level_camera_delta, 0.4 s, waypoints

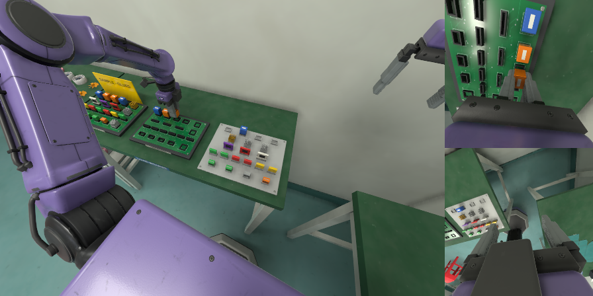R 405 221 304, 0 100 0, 89 0 -46, 94. L -208 487 536, 0 100 0, 35 1 94, 21. Camera 541, 0 82 58, 100 0 0

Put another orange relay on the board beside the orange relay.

R500500500 L500506500500501500479
